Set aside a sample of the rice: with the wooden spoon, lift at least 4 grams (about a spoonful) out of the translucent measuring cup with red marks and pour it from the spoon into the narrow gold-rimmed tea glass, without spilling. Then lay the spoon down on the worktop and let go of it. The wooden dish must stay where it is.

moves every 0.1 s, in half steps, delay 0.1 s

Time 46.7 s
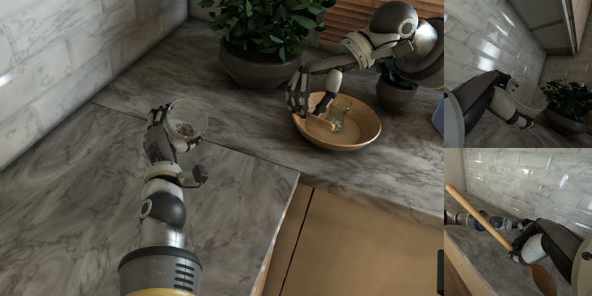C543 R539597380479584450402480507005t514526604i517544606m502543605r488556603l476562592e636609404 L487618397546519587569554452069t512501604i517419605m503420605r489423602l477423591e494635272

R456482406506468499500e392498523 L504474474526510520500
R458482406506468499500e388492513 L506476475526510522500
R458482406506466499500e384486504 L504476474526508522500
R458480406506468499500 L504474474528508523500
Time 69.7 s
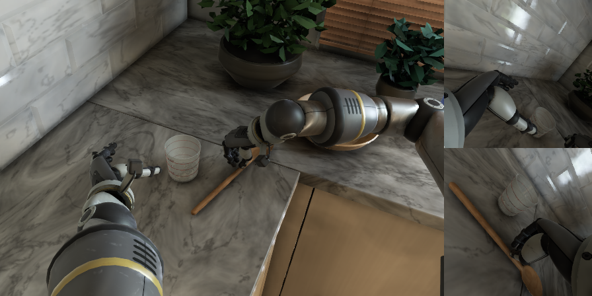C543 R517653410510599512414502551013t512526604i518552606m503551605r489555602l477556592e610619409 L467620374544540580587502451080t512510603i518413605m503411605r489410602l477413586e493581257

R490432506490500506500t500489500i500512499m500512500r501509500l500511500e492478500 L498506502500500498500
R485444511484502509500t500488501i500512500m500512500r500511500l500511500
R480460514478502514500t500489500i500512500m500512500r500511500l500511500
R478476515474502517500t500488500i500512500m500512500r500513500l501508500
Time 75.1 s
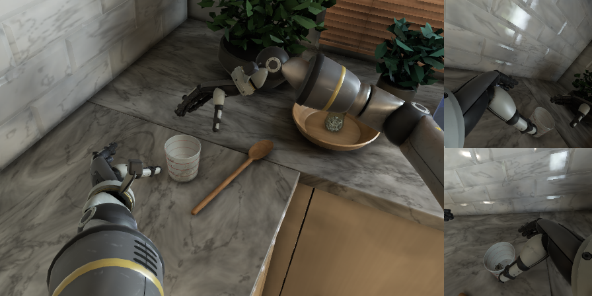C543 R492636420459567438417500555081t513490603i518589604m503589606r489590602l477585587e603624409 L467620374545540580587501451080t512510603i518413605m503411605r489410602l477413586e492582257

R481554467
R481544467
R482534473
R486524480
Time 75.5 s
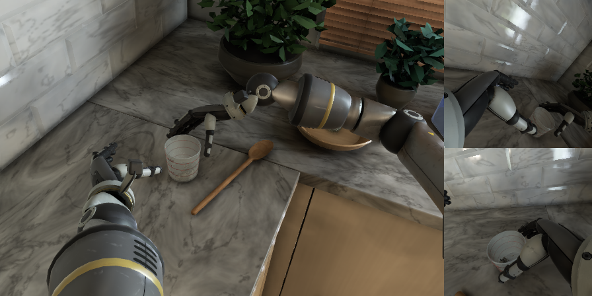C543 R488647413459567438417500555081t513490603i518589604m503589606r489590602l477585587e601628408 L467620374545540580587501451080t512510603i518413605m503411605r489410602l477413586e492581257

R492512488
hold
hold
hold
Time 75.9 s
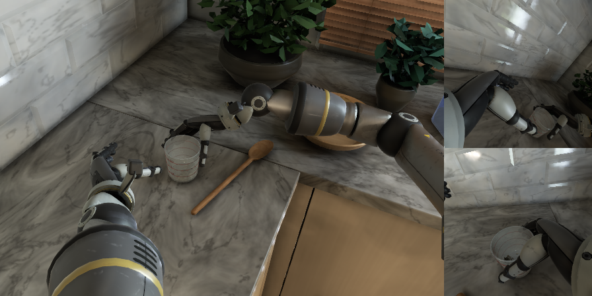C543 R486650410459567438417500555081t513489603i518590604m503589606r489590602l477585587e600630408 L467620374545540580587501451080t512510603i518413605m503411605r489410602l477413586e492581257

hold
Ri499499500
Rt500505502i499495502m500499500r500499500l500498501
Rt500509502m500496500r500495500l500495502
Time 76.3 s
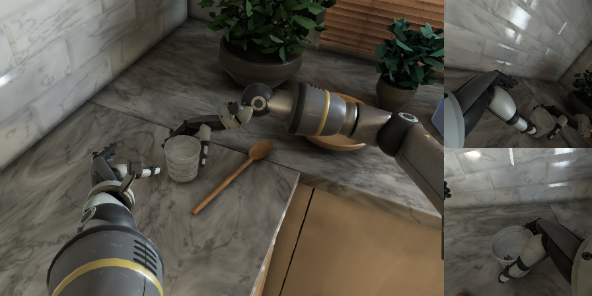C543 R486651410459567438417500555081t513489603i518589604m503589606r489590602l477585587e600630408 L467620374545540580587501451080t512510603i518413605m503411605r489410602l477413586e492582257

Rt500506501i500496501m500492499r500492500
Rt500502501i500497501m500495500l499500500
Rt501513504i500490503m500501500
Rt500523504i500488502m500498501r500498500
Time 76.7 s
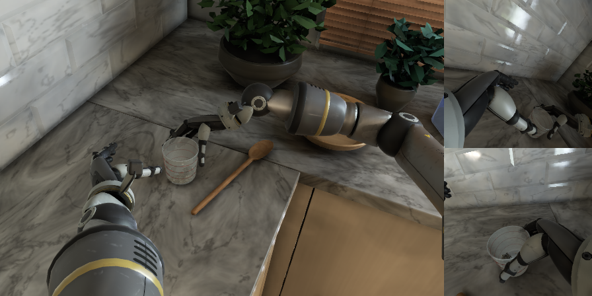C543 R486651410459567438417500555079t513492604i517585605m503583605r490583602l478578590e600630408 L467620374545540580587501451080t512510603i518413605m503411605r489410602l477413586e492582257

Rt501534501i500483502m500494501
Rt501530499i500487500r500498500l500501499
Ri500492499m500495500
Rt499480498i500504497m500493499r500490500l500497501
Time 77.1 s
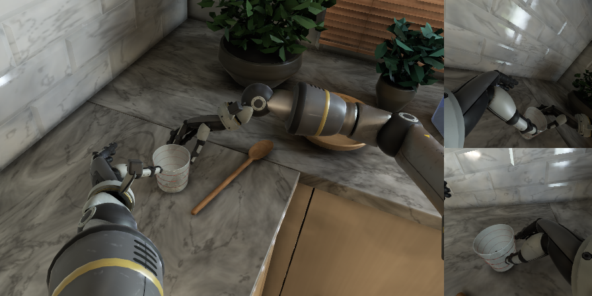C543 R486651410459567438417500555038t513522607i517567609m503579606r490581602l477580590e600630408 L467620374545540580587501451080t512510603i518413605m503411605r489410602l477413586e492582257

Rt499482499m500491499r500489500l500493501
Rt499480499i500508498m500496499r500494500l499498501
Rt500489499i500508499m500503500r500503500l499504499
Rt500490499i500508500m500508500r500508500l499508497
